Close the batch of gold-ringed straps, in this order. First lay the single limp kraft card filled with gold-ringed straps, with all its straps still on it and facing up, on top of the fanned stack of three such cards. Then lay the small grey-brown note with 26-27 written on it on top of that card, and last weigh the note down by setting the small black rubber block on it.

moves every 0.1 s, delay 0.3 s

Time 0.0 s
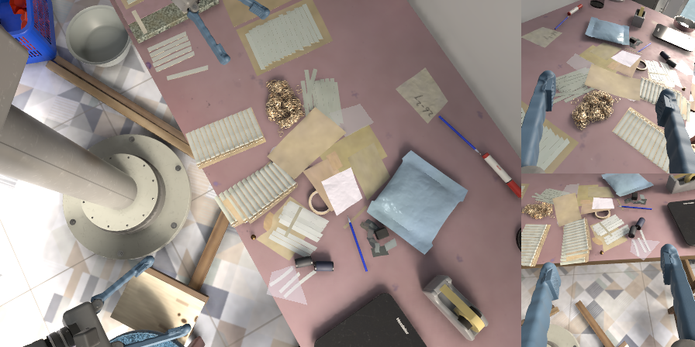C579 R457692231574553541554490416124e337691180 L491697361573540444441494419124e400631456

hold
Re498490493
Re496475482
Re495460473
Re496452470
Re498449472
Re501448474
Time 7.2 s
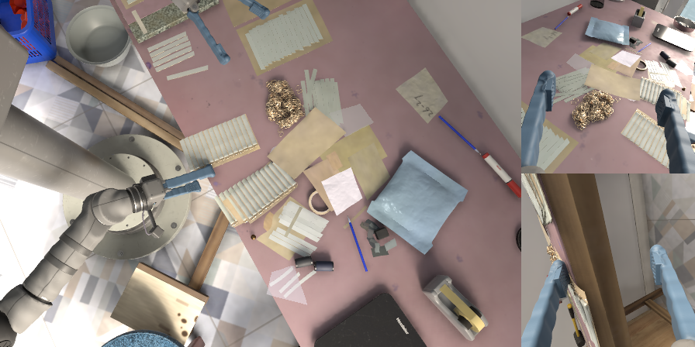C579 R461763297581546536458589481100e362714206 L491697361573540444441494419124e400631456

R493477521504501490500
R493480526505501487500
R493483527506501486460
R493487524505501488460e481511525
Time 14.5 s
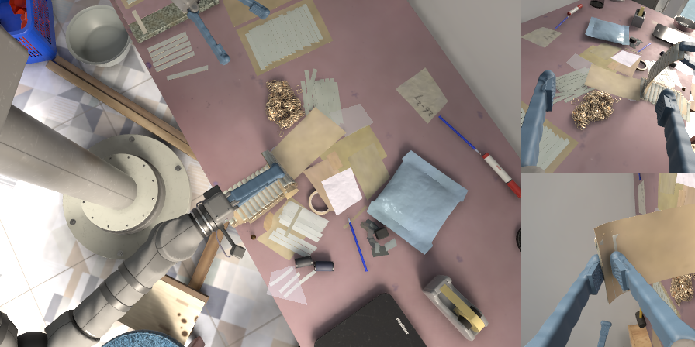C579 R507711291582507557494600496007e390701200 L491697361573540444441494419124e400631456

R480526487
R479527486499500502500
R479528486498500503500
R480528487497500504500
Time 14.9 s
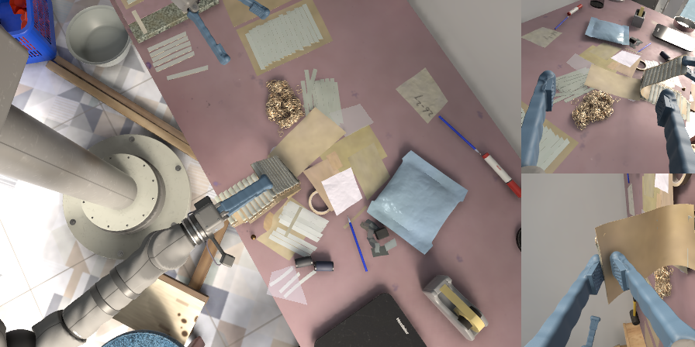C579 R501720286582508557493600495007e381705199 L491697361573540444441494419124e400631456

R481528486496500505500
R481528486496500506500
R481528487495500507500
R481528488495500508500
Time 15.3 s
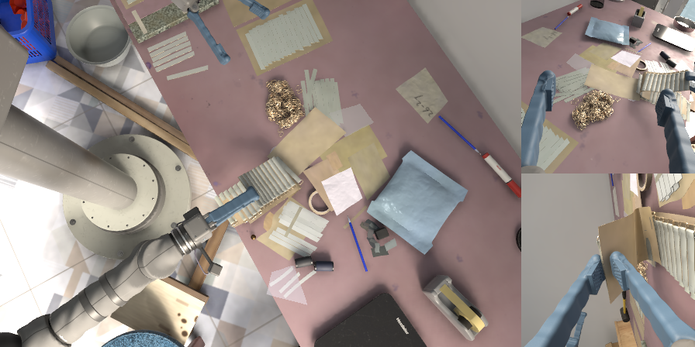C579 R494730281581514557489599492007e373706197 L491697361573540444441494419124e400631456

R484524489495500508500
R487521491495500508500
R491517493495500507500
R493513495496499506500
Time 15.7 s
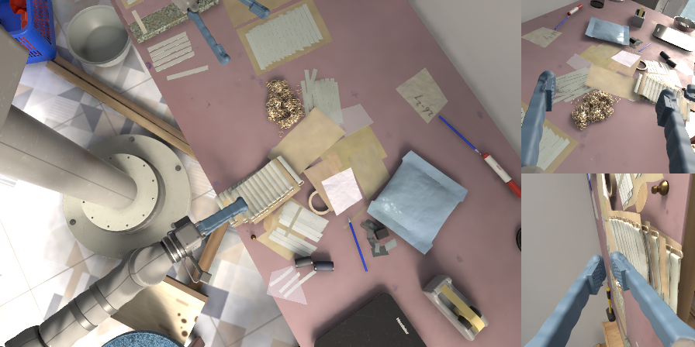C579 R487739277580524555480597486007e371702191 L491697361573540444441494419124e400631456

R496508497
hold
hold
hold
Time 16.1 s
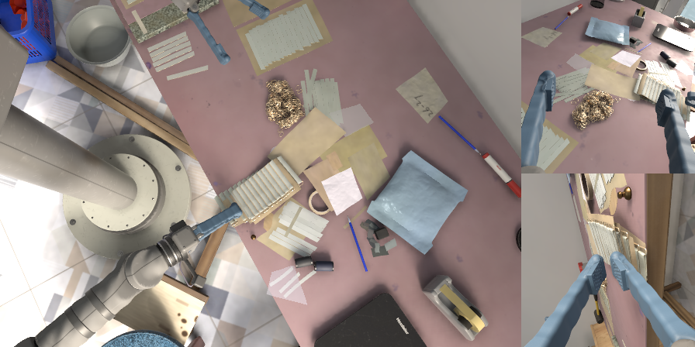C579 R484744275578532554474595482007e374697187 L491697361573540444441494419124e400631456

R501494501496497500500
R502488502493494499500
R503480503488490499500
R502477504486488499500
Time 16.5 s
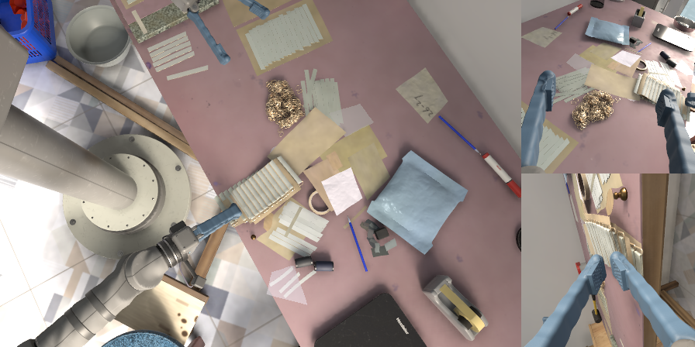C579 R484744275577533555474594480007e375696186 L491697361573540444441494419124e400631456

R504477503483486499500
R505481504483486499500
R507485505483485499500
R508491506483486500500
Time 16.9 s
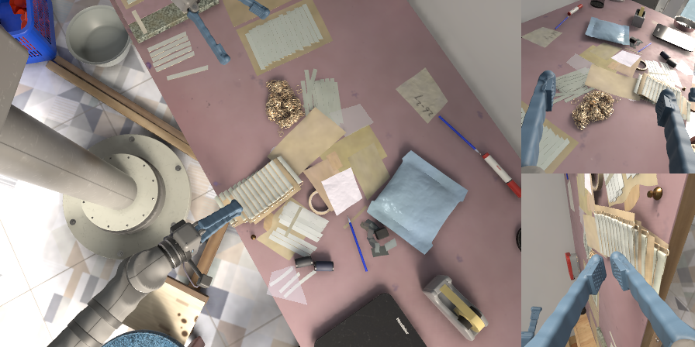C579 R485737276570541559479590462007e389680179 L491697361573540444441494419124e400631456

R507495504488490500500e531462504
Re511488502
Re495508500
Re489516499
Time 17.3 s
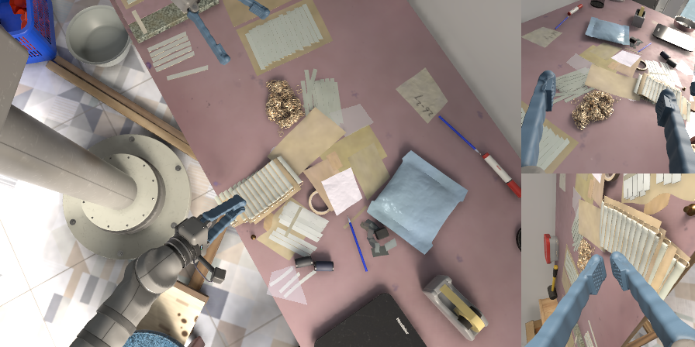C579 R488732278561551560488581443007e404661179 L491697361573540444441494419124e400631456

R500500500e487519499
Re486520500
Re485522501
Re484524502
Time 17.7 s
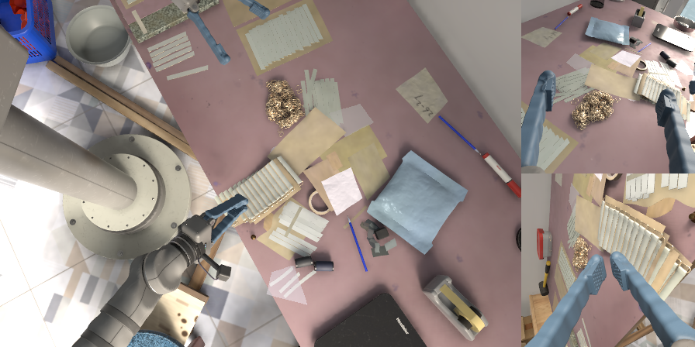C579 R488732278560552560489580441007e402665179 L491697361573540444441494419124e400631456

Re483526503
Re482528505
Re481530507
R500500501499499500540e483528509
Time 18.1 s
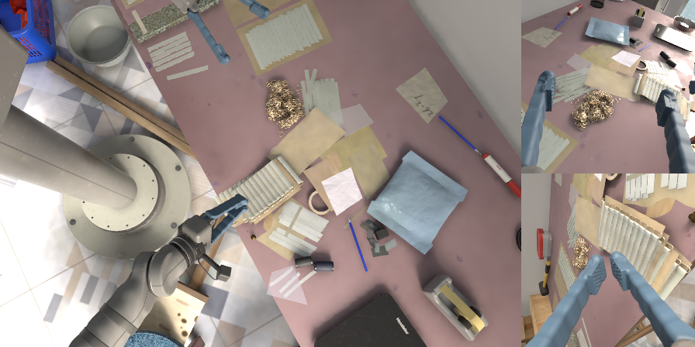C579 R488732278560552560489580442007e397673179 L491697361573540444441494419124e400631456

R504498503494495499540e500511507
R507496506488491499540
R511494507485487498540
R510494508483486499540
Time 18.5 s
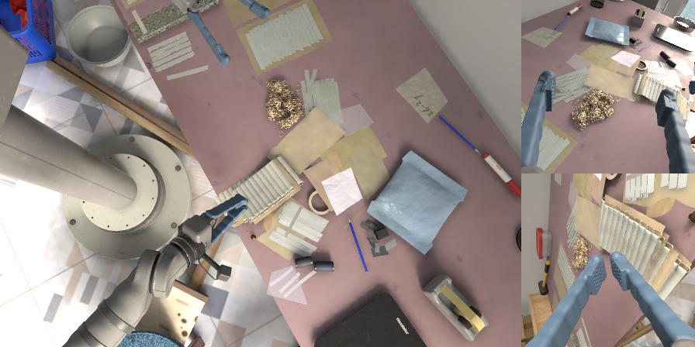C579 R488732279559554561490579440007e392681181 L491697361573540444441494419124e400631456

R511494507483486499540
R510494508482486499540
R511495508483486499540
R511496508483485499540
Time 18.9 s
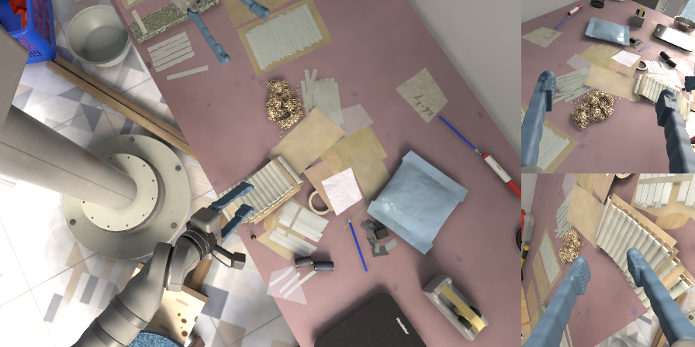C579 R492730281551564558503566425047e403672183 L491697361573540444441494419124e400631456

R511500508483486499535
R511503508484487499500
R511507508485488499500
R512509508486488499500
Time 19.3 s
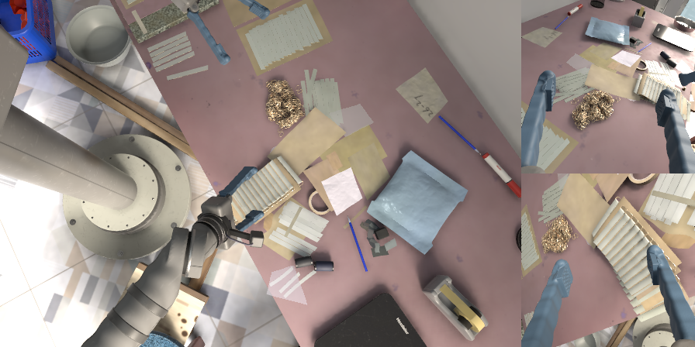C579 R496729284542575552518549415110e414664189 L491697361573540444441494419124e400631456

R511511508486488499500
R512511508486488499500
R511512508485488499500
R512511508485488499500
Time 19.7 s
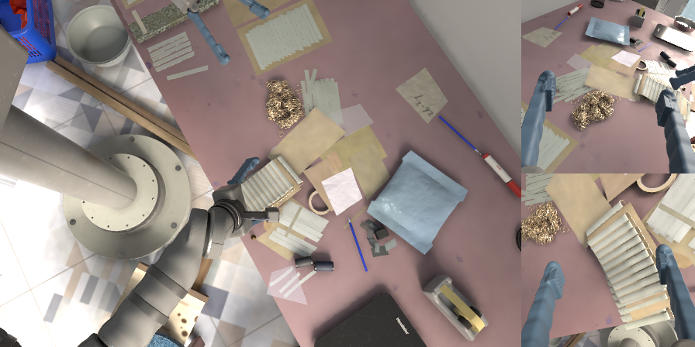C579 R500732287536582543532533411114e423661197 L491697361573540444441494419124e400631456

R511512508486489499500
R512511507486489498500
R511511507486489498500
R511511507486488499500
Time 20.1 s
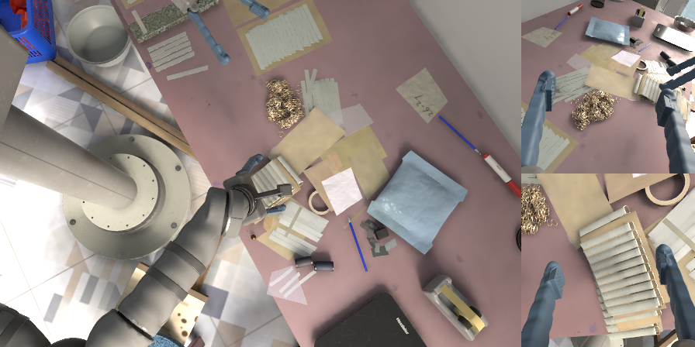C579 R504736290531589533546517413114e430659207 L491697361573540444441494419124e400631456

R510510507488490499500
R508508506490492499500
R505505503494495499500
hold
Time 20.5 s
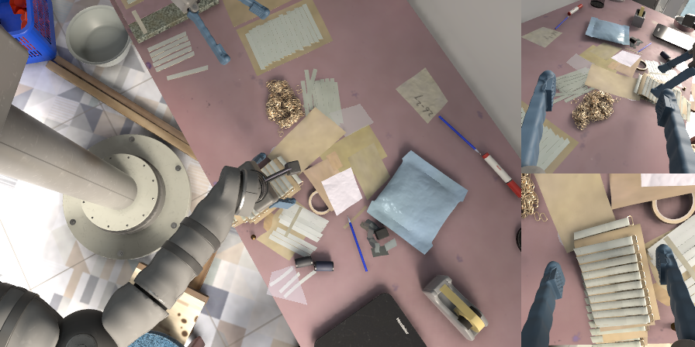C579 R508740293529593523558502418114e435658218 L491697361573540444441494419124e400631456

hold
hold
R502508502
R504515503
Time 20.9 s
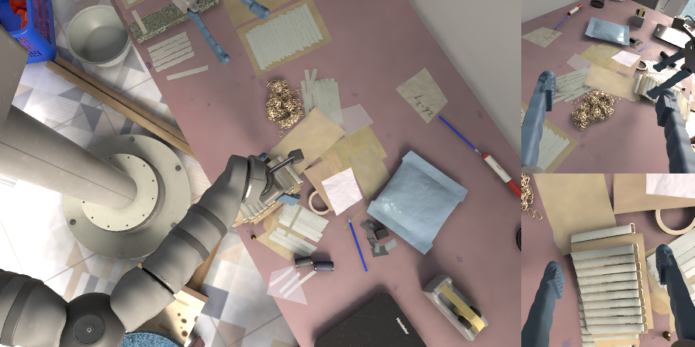C579 R509741293529594519561497421114e436658221 L491697361573540444441494419124e400631456

R505520504
R505519504
R504514502
hold
hold
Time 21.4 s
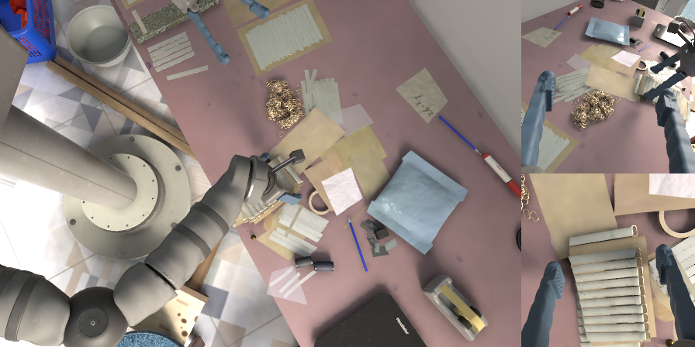C579 R510746294529594519561497421114e436661225 L491697361573540444441494419124e400631456

R500500500499500500482
hold
R500500500
hold
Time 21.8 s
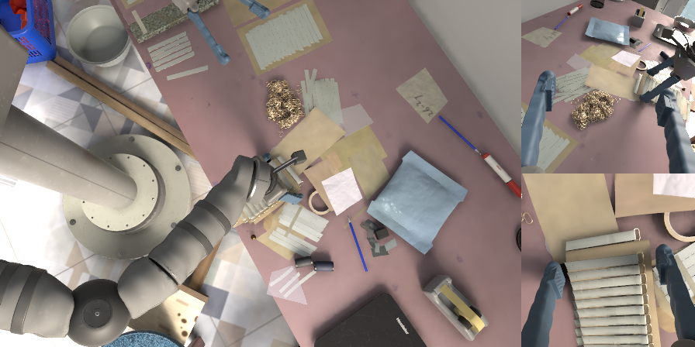C579 R511749295529594519561497421114e436662226 L491697361573540444441494419124e400631456

hold
hold
hold
hold
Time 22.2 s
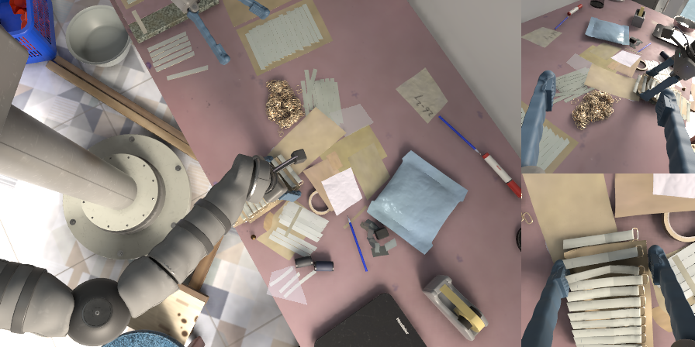C579 R511749295529594518561497421097e436662226 L491697361573540444441494419124e400631456

hold
hold
hold
hold
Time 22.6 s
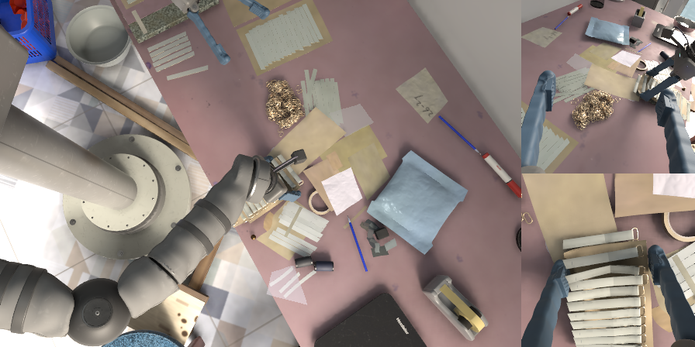C579 R511749295529594518561497421097e436662226 L491697361573540444441494419124e400631456

hold
hold
R501495501
R502489501
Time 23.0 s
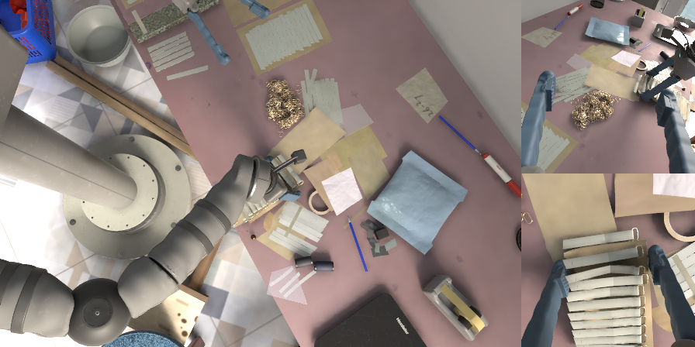C579 R511749295529594518561497421097e436662226 L491697361573540444441494419124e400631456

R502484502
R503482502
R503482502
R502483502
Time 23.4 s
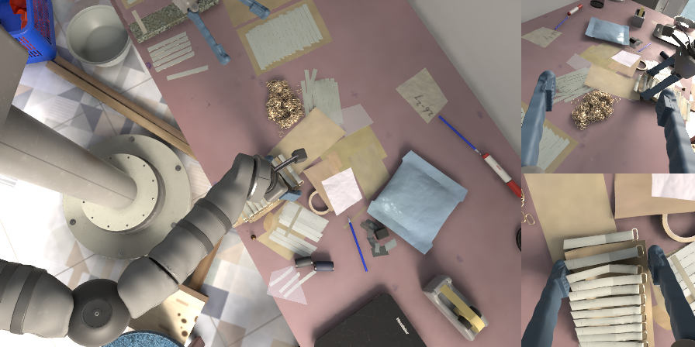C579 R511746295529594518561496421096e437661226 L491697361573540444441494419124e400631456

R502484502
R502484502
R502489501
hold
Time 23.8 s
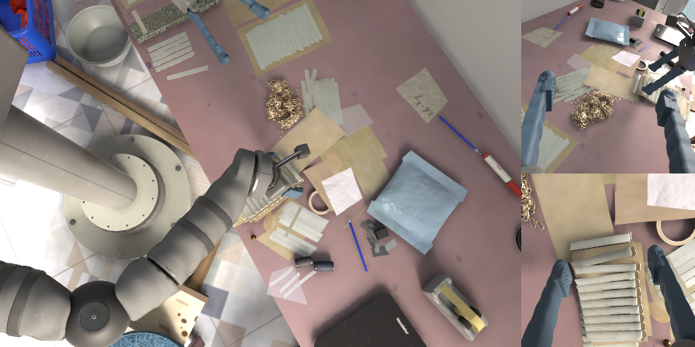C579 R512740296529594518561496421096e438657225 L491697361573540444441494419124e400631456

R500499500
hold
hold
R506501490501500500500 L502503493499497503460
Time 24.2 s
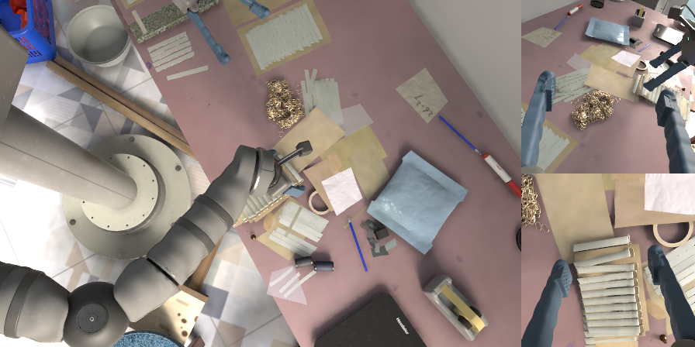C579 R513737296529594518561497421096e438656225 L491697361573540444441494419124e400631456

R514502479 L504507486498494507460
R522503465501501501500 L506513477497490512460
R527504457502501501500 L507516472497488516500
R529505452502501501500 L506519468497487518460
R529508453 L506519466497487519472
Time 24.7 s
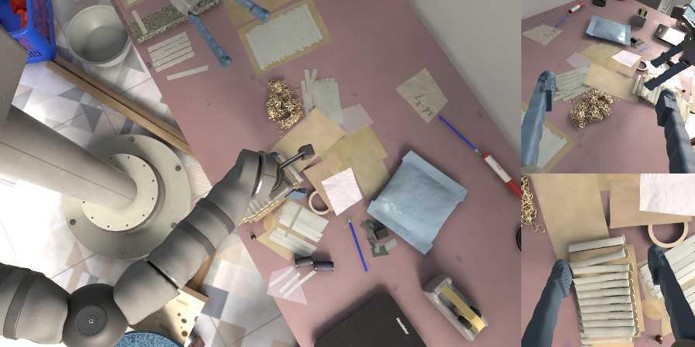C579 R516737292529594519561497421096e437657224 L492698358573543447445490417123e403638455

R522515465 L505520466497487519500
R513523479 L506519467497487519500
R506525491500500500500 L505517469497488517500
R502522500e495522513 L505515471498488516500
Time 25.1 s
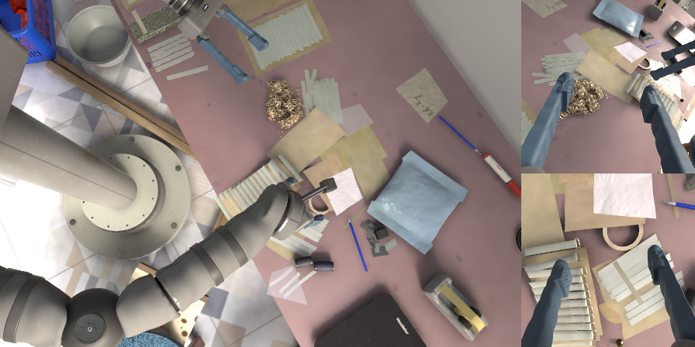C579 R526739276527594521561500420096e437660224 L495705347570556456463476410082e414657448

R500516500e492527510 L505515472498488515500
R499510499500501500500e493521505 L506516470497487516500
L507517468497487517500
L507518467497487518500
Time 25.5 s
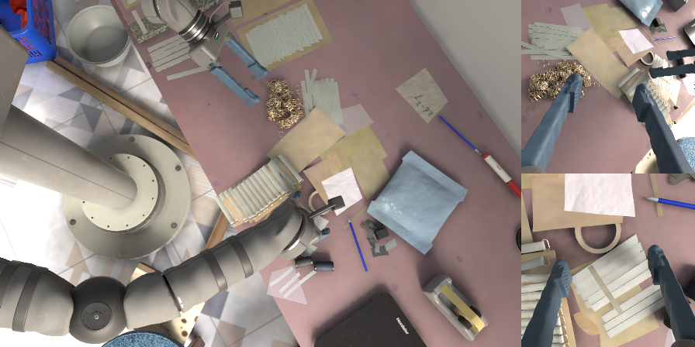C579 R528747273527594521561501421096e435667228 L497711336563568464483467407064e426671435

L506518466497487518500
L506517466497486518500
L506518467497486517500
L507521469497487517500
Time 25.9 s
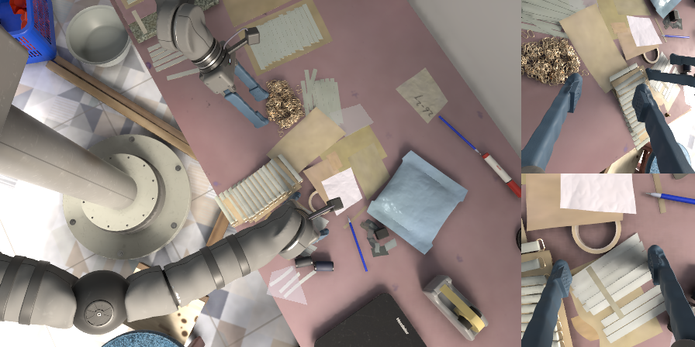C579 R528749272527594521560501420096e434669229 L500717325553579470505462408064e438679419

L508524471497487516500
L509528474497488516500
L510531476497488515500
L511534478497488515500
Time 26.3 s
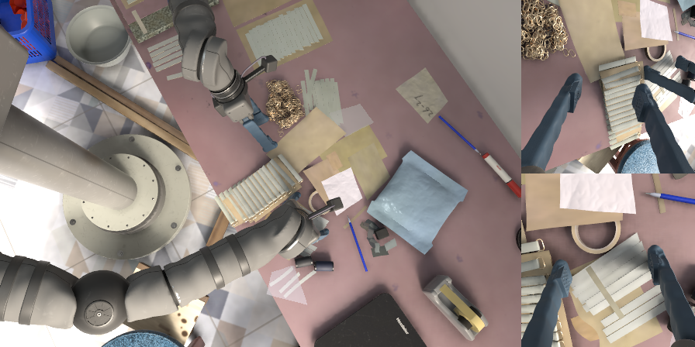C579 R528749272527594521560500420096e434669229 L502724313539588474529462412064e446682404

L511533480497489514500
L509529484497491511500
L506521489498494508500
L503512495
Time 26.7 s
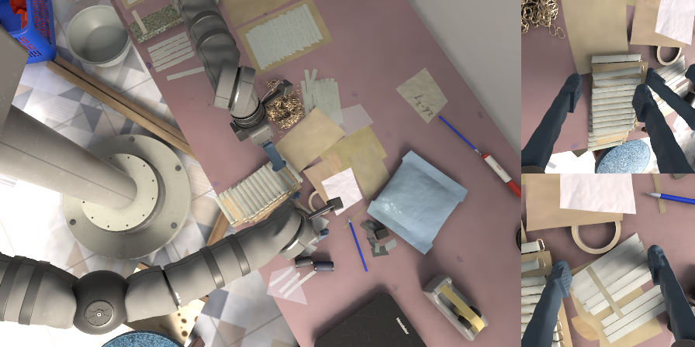C579 R528749272527594521560500420096e434669229 L506735304525594476548466419064e449685391

hold
hold
hold
R499500501 L501504499
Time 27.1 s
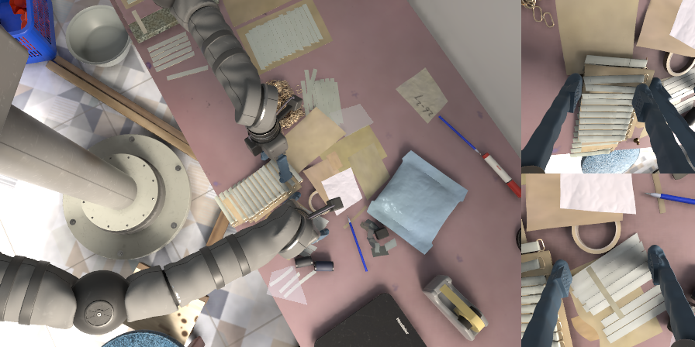C579 R528749272527594521560500420096e434669229 L508742301518595475557470424064e450686386

R499500502 L502508499
R499500502 L502510499
R499500502 L501510499
L501508499
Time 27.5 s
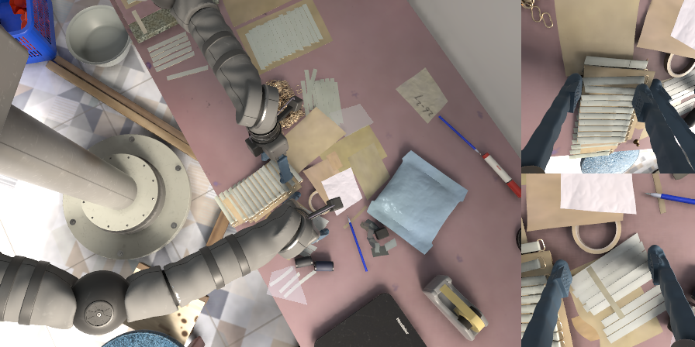C579 R528749272527594521560500420096e434669229 L508744301518595475557469424064e450687386

L501505499
L501502499
L501500499499499499500
L501499499496499497500
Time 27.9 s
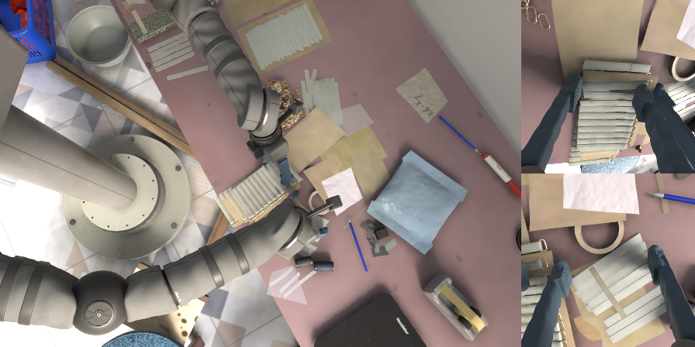C579 R527749273527594521560500420096e434669229 L509746300518595475557469424064e449688385

L500497500492500494500
L500496500489500492500
L500494501488500491500
L500494501488500491500
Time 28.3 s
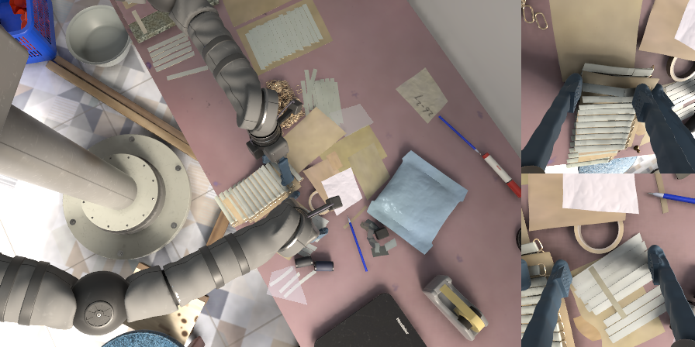C579 R527749273527594521560500420096e434669229 L509746300521593472556465425064e448689387

L499495501488500491500
L499495501488500491500
L499495501488500491500
L499495502488500491500e476512520
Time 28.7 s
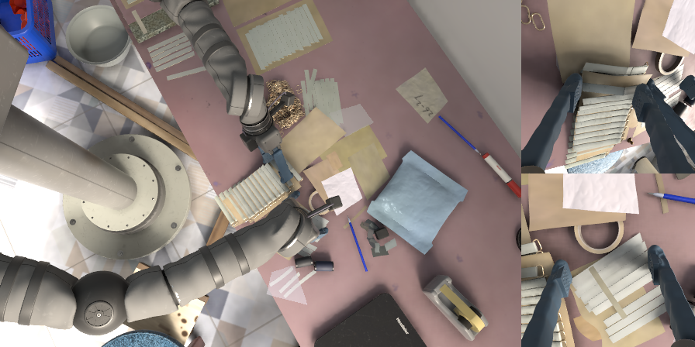C579 R527749273527594521560500420096e434669229 L509744300531586459552448432064e441693396

L499496502487500491500
L499496502487500491500
L498496502488500491500
L498495502488500491500
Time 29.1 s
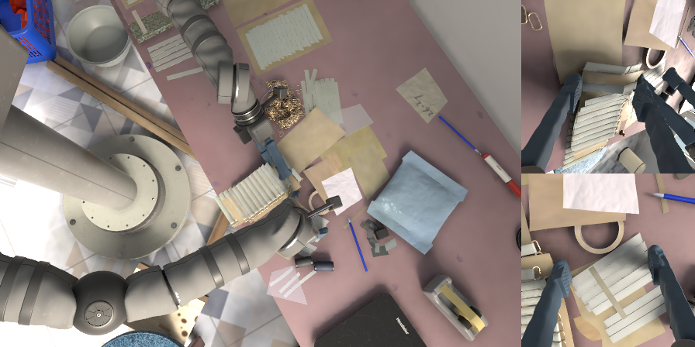C579 R527749273527594521560500420096e434669229 L509743301540575447545434440064e433697403

L498496502488500491500
L499496502488500491500
L498496502488500491500
L498496502488500491500
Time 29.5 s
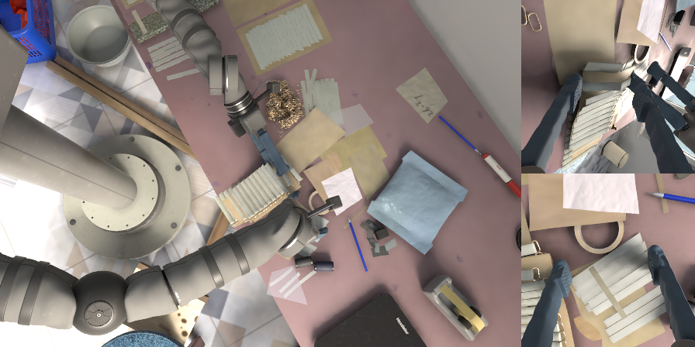C579 R527749273527594521560500420096e434669229 L508741302548560436536420452064e426700409

L498497502487500491500
L498497502487500491500
L498497503488500491500
L498497503488500491500
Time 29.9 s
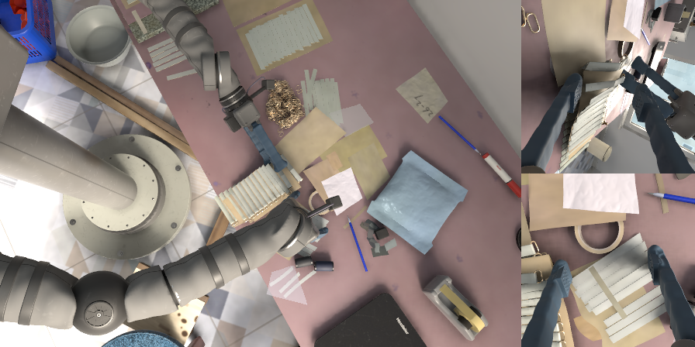C579 R527749273527594521560500420096e434669229 L507740302553546429528411463064e419701412

L498498503488500491500
L498498503488500491500
L498498503488500491500
L499498502
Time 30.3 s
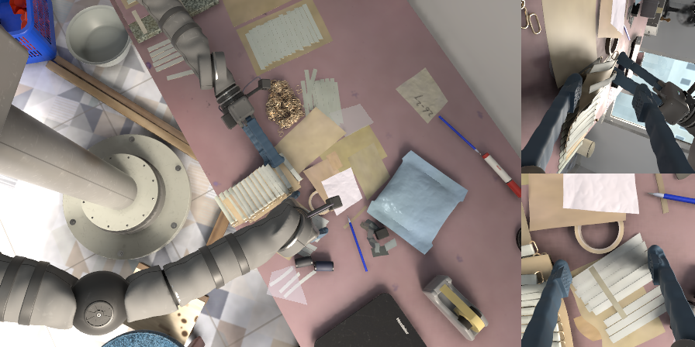C579 R527749273527594521560500420096e434669229 L507739303557529423518404477064e416702415

L499499501496500497500
L500499500
hold
hold
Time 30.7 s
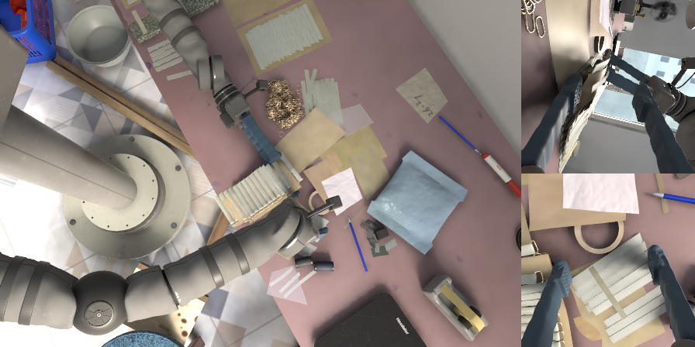C579 R527749273527594521560500420096e434669229 L506738304559516421510401487064e416701416

hold
R500498500 L500498500
R501496501 L501496500
R502493501 L501493501
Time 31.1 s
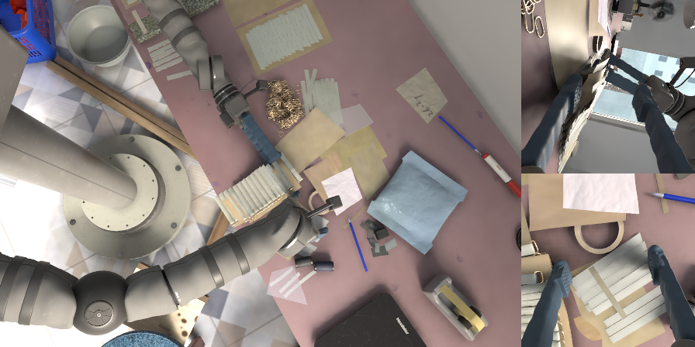C579 R527749273527594521560500420096e434669229 L506738304559516421510401487064e416701416

R502492502 L502491501
R502490502 L502490502
R503490502 L503489502
R503489502 L504489503
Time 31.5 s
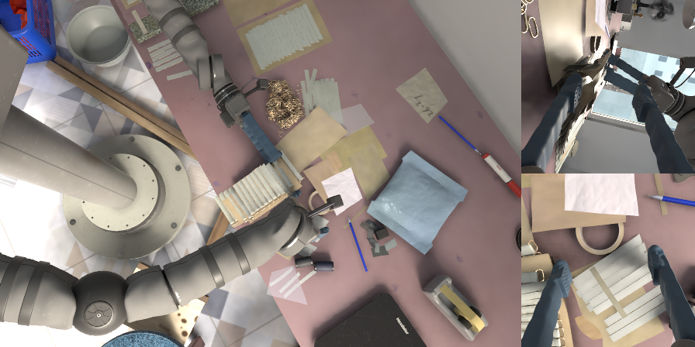C579 R528747273527594521560500420096e435668229 L506736304559516421510401487064e416700416

R503490502 L504490503
R503491502 L503492502
R502494501 L502493501
R501496501
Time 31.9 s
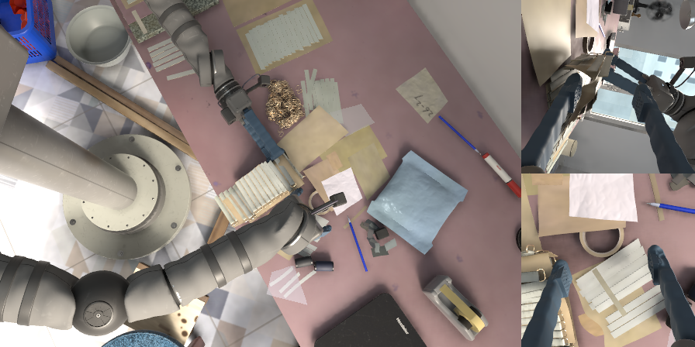C579 R529743274527594521560500420096e435667229 L508732305559516421510401487064e417699418

hold
hold
hold
hold
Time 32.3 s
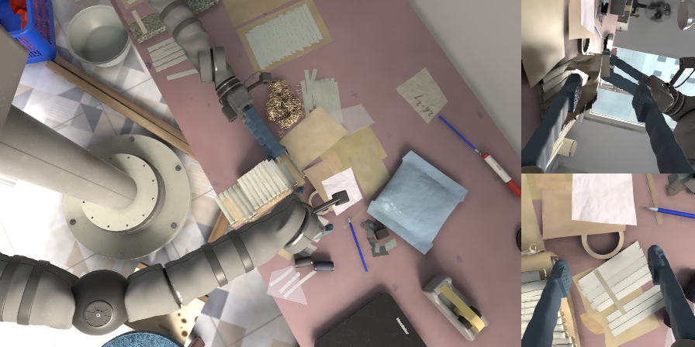C579 R529742274527594521560500420096e436666229 L508731305559516421510401487064e417698418

R499503499 L499502499
R498505498 L497505498
R496507497 L495507497
R494507496 L494507496
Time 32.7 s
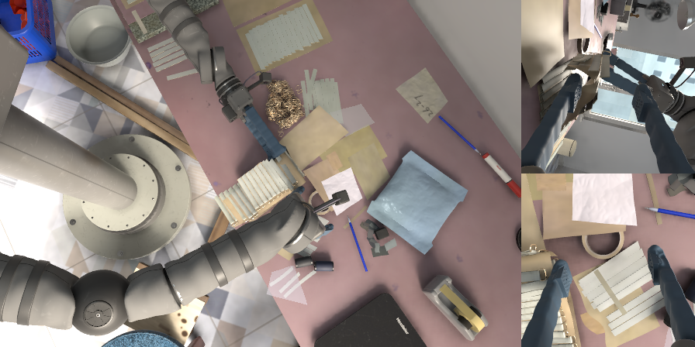C579 R529742274527594521560500420096e436666229 L508731305559516421510401487064e417698418

R492506494 L493506495
R491505494 L492505494
R491505493 L491504493
R491505493 L491505493
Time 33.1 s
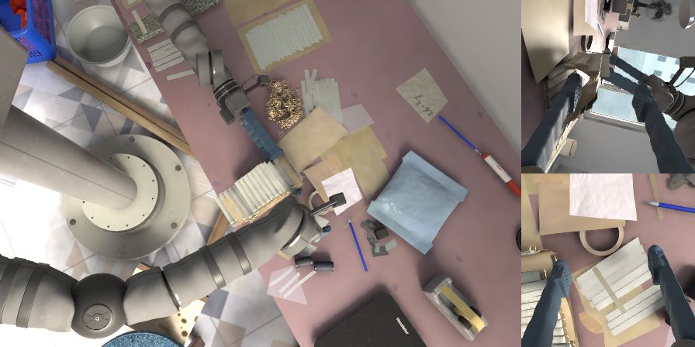C579 R528744273527594521560500420096e435668227 L506733304559516421510401487064e415700417

R492504494 L492505494
R494503496 L494504496
R496502498 L496502497
hold
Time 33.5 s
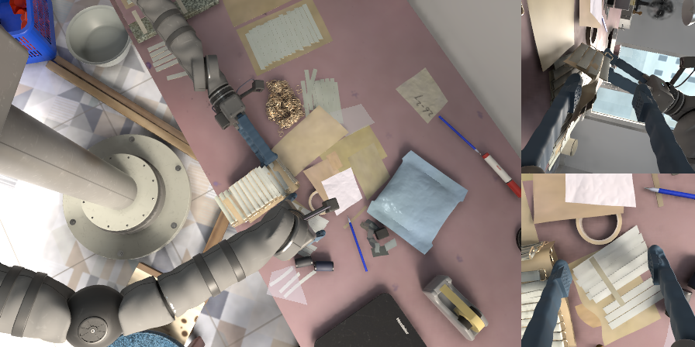C579 R524746270527594521560500420096e432669222 L503735302559516421510401487064e412703415

R499501499
hold
hold
L500501500
